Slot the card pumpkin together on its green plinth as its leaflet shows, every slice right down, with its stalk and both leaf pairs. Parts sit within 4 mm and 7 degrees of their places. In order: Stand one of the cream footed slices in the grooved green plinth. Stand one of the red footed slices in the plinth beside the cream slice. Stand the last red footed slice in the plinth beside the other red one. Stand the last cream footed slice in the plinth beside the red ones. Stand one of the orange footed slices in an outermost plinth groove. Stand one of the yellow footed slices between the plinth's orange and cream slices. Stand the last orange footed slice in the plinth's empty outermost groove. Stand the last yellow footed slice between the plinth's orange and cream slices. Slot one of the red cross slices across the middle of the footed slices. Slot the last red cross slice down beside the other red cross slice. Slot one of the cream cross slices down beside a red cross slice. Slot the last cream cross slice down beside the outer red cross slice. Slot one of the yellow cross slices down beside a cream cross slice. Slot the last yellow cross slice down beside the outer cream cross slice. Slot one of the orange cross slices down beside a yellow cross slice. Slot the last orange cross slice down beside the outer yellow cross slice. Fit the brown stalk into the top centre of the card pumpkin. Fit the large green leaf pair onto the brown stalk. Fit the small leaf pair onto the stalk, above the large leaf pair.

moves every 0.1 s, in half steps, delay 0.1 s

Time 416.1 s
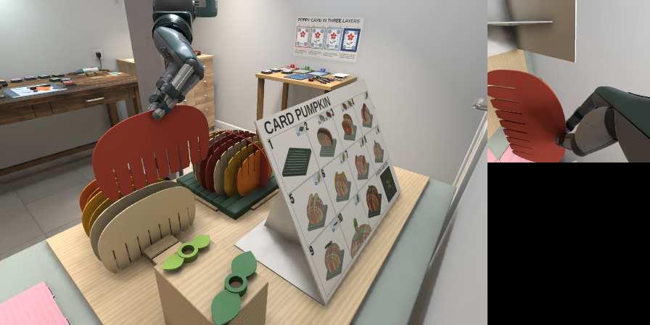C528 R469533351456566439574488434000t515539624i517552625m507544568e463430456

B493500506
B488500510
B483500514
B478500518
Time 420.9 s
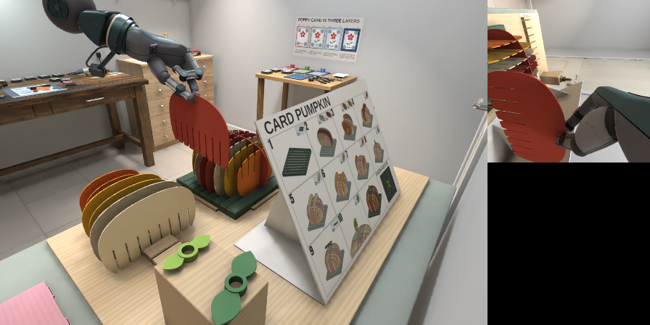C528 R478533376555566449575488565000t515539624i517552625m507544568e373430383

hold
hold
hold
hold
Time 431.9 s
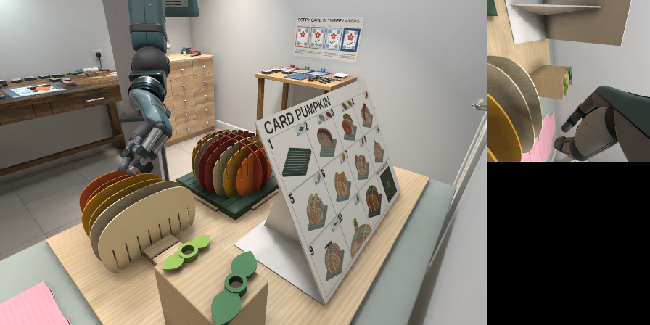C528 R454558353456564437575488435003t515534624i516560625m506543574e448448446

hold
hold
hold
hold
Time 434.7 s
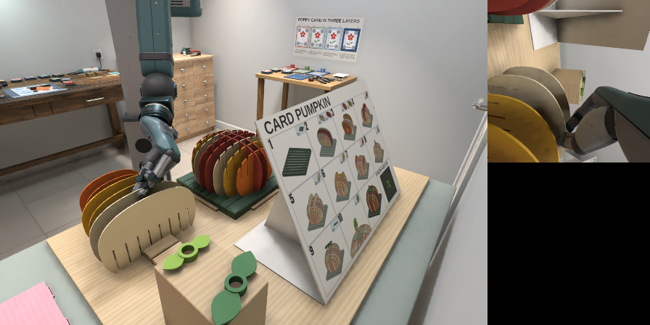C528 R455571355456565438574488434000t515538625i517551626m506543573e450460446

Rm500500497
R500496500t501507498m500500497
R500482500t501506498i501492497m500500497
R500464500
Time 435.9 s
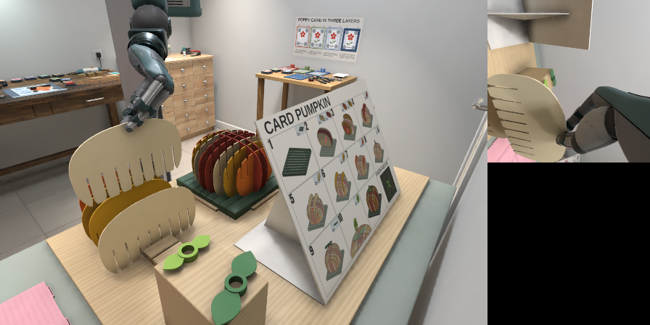C528 R458536354457565437575488436000t515540624i516553626m507544566e451428451

R559480466502492500500
R548496474502494500500
R526500487500496500500
hold
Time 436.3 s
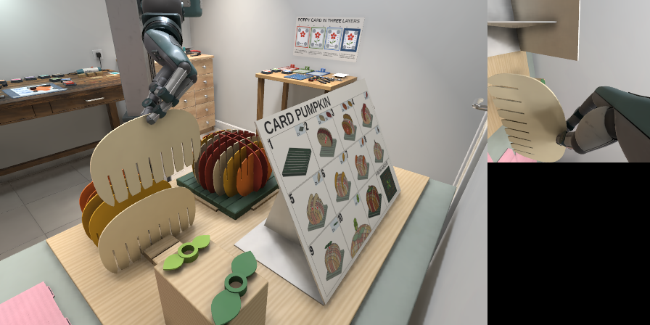C528 R468533349460566436578489439000t515540624i516553626m507544566e454429451

hold
hold
hold
B497500503
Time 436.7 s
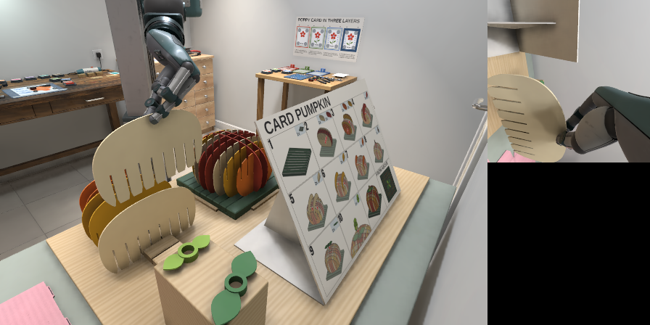C528 R468533349460566436579488439000t515540624i516553626m507544566e455430451

B492500507
B487500512
B481500516
B475500521
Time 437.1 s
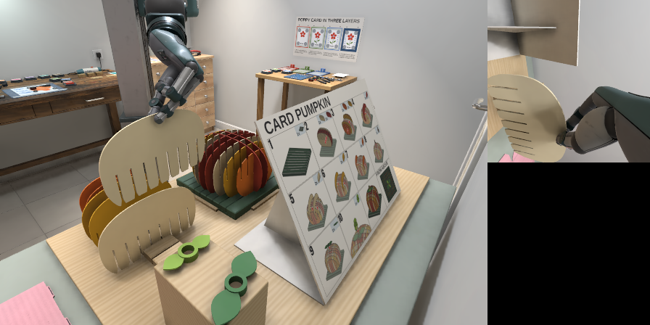C528 R470533349463566434581488442000t515540624i516553626m507544566e453430451

R500498500 B470499525
B466499530
B461499534
R500500500 B456499539
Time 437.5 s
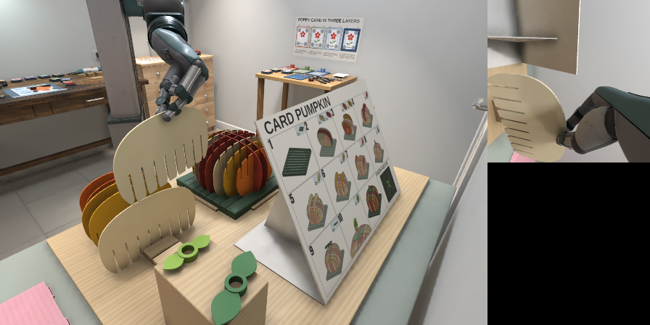C528 R472533351468566432585488449000t515540624i516553626m507544566e448430451

B451498546
R500500500 B447498551
B443497553
B440497556
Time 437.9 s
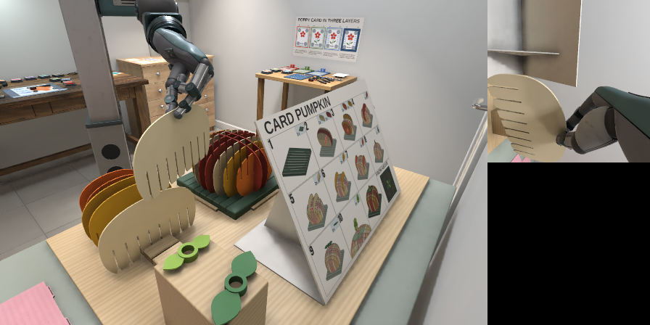C528 R476533354478566428592488462000t515540624i516553626m507544566e438430450

B437497559
B434496562
B431496565
R500500500 B430496565
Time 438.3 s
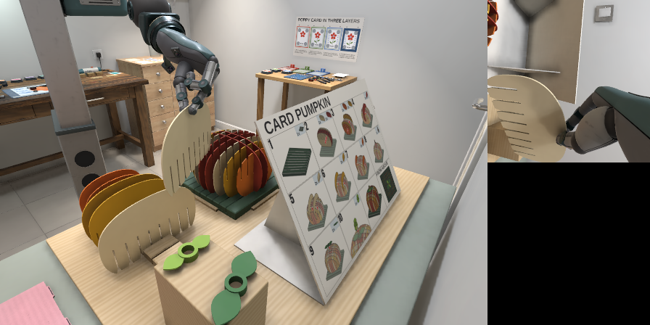C528 R480533360494566425598488482000t515540624i516553626m507544566e422430445

B429496567
B427495569
B426495569
B426495569
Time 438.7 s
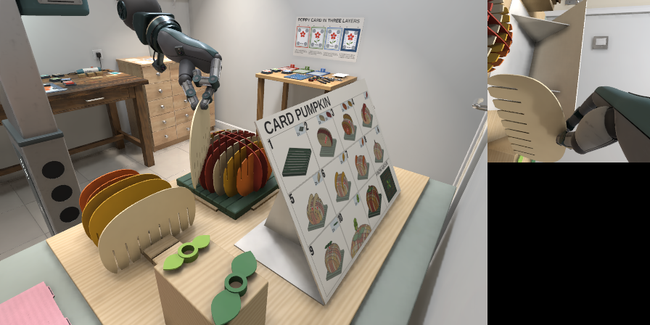C528 R483533366508566425599488500000t515540624i516553626m507544566e412430440

R500500500500500500500 B426495569
B426495569
B427495567
R500502498 B429495566
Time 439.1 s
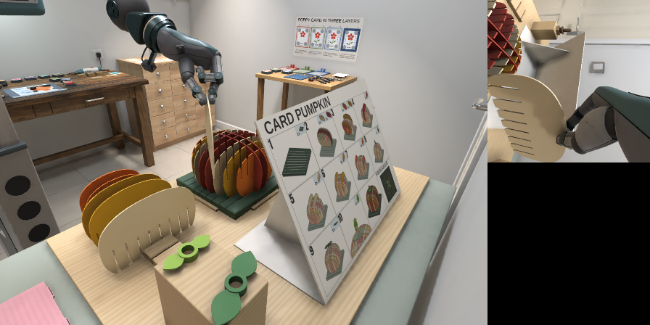C528 R485533373525566429597488523000t515540624i516553626m507544566e397430427

B431495564
B433495562
B436496559
B438496555
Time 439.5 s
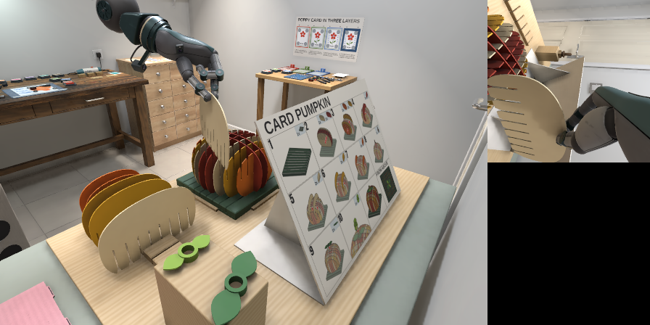C528 R486533380537566434591488540000t515540624i516553626m507544566e391430419

B441496552
B446497548
B450497544
B454498540
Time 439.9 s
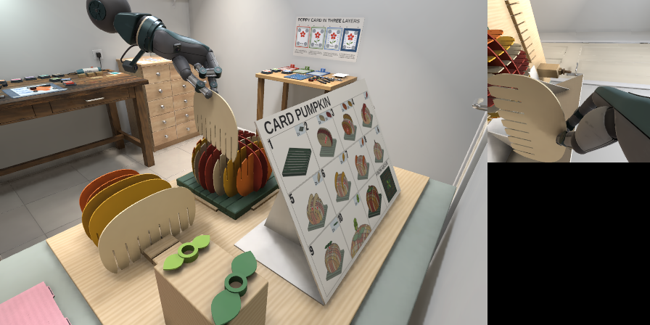C528 R485533385547566441583488554000t515540624i516553626m507544566e385430408

R500500500 B458498535
B463498531
B468499526
B473499520
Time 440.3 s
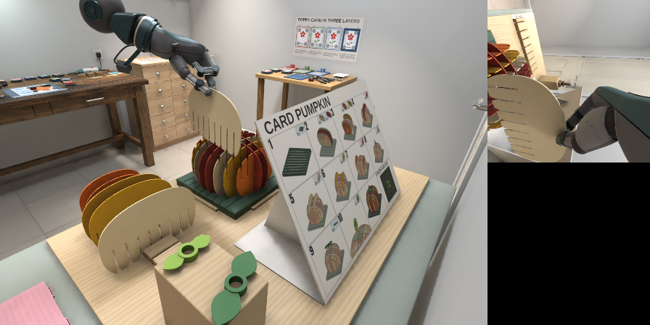C528 R484533389554566448576488564000t515540624i516553626m507544566e382430400

B479499516
R500498500 B484499511
B489500506
R500500500 B495500503
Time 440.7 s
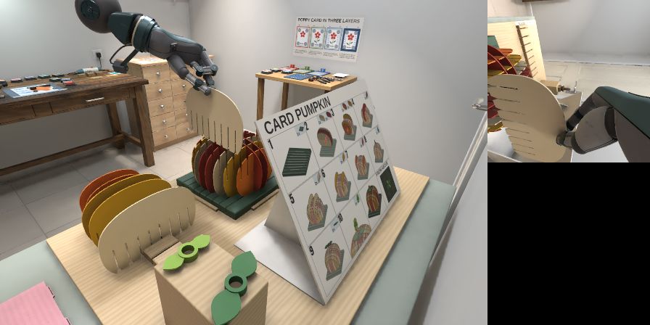C528 R484533389556566450573488567000t515540624i516553626m507544566e380430394

hold
hold
hold
hold
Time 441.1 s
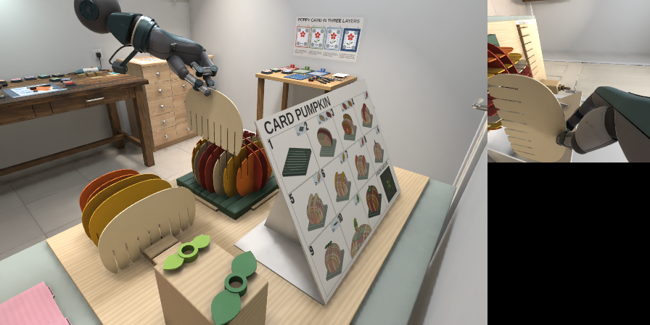C528 R484533389556566450573488567000t515540624i516553626m507544566e381430393

hold
hold
hold
hold
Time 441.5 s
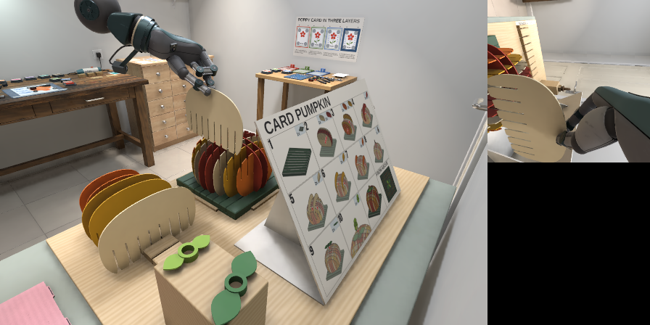C528 R484533390557566450573488567000t515540624i516553626m507544566e380430394

hold
R510500515500498500500
R524502533500496498500
R538504551500492498500
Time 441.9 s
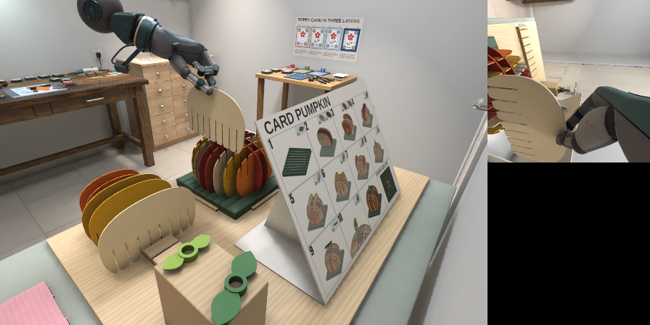C528 R485533392557566451572488568000t515540624i516553626m507544566e381430394

R546506567500490498500
R549506573500490498500
R547506571503490496500
R535508555
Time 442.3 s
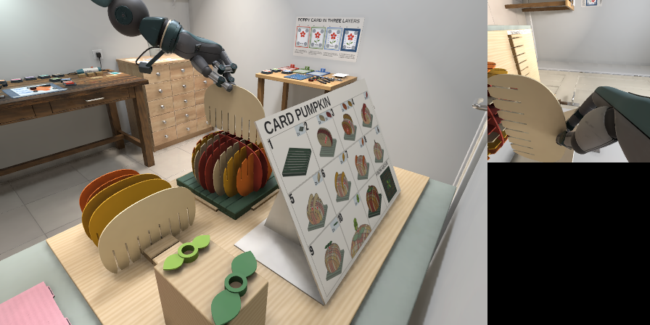C528 R495535406561565455567487573000t515540624i516553626m507544566e383438400

R523508537500496498500
R511504520
hold
R497500504500500500500
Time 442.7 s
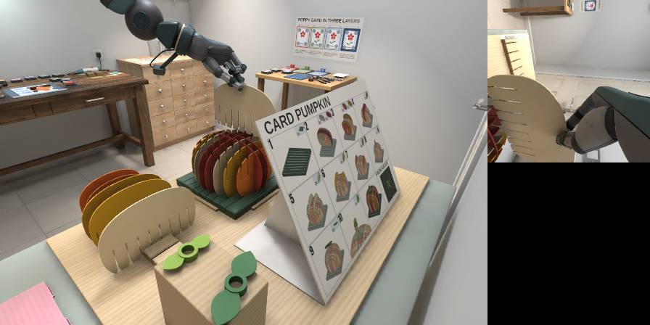C528 R500536412563565457565486575000t515540624i516553626m507544566e384445403

hold
hold
hold
R500502500500500498500
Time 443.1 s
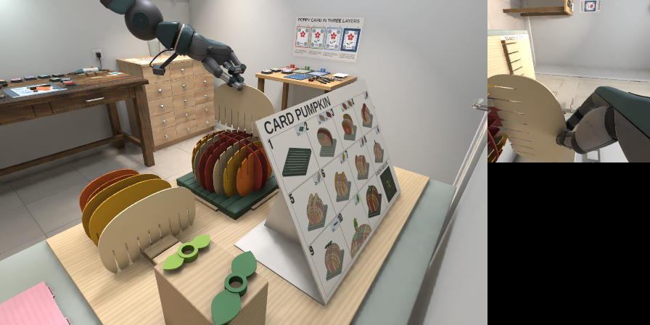C528 R499536412563565457565486575000t515540624i516553626m507544566e383445403

R500508502501500496500
R500520502
R500532500
R500540498
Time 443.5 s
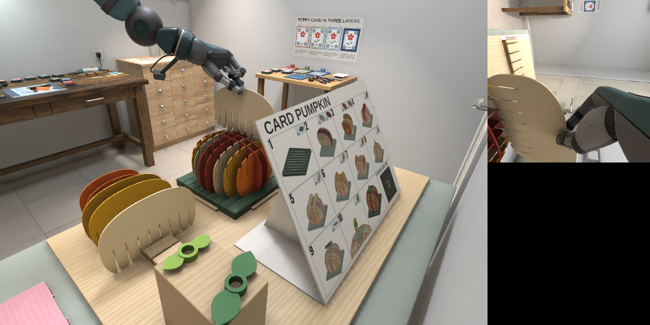C528 R500540413564564458565485575000t515540624i516553626m507544566e384449403

R498546500
R500548500
R500548500
R498544500
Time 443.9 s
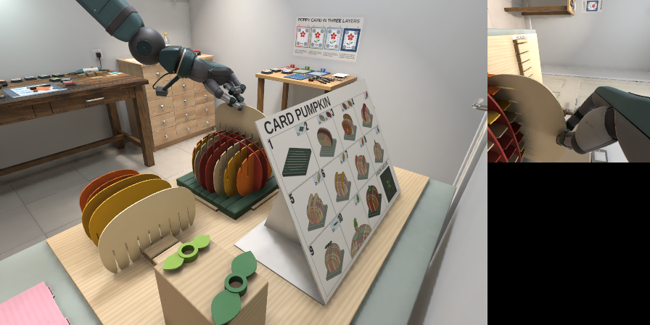C528 R500551412564564457565485575000t515540624i516553626m507544566e384459403

R498536502
R500520502
hold
hold
